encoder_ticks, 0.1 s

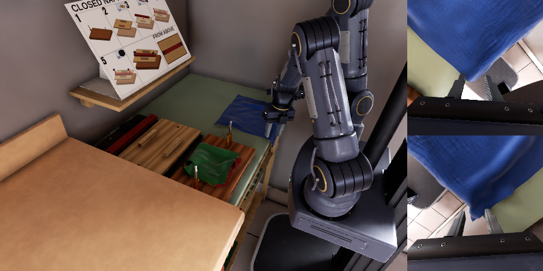R joints -45 25 -83 133 16 27 -98, 287 -348 23, 6 -5 -100, 77 -63 8, 40. L joints -52 47 3 107 -25 43 24, 294 -111 23, 5 0 -100, -77 -63 -4, 40. Torso joints 438. Base. Camera 161 797 680, 35 -71 -61, -89 -45 1
1541,2327,1109,3566,2227,2359,935,40,1454,2587,2087,3268,1767,2539,2325,40,438,0,0,2048

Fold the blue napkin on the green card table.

1510,2328,1078,3563,2225,2375,938,40,1454,2578,2090,3266,1770,2550,2322,40,437,0,0,2048
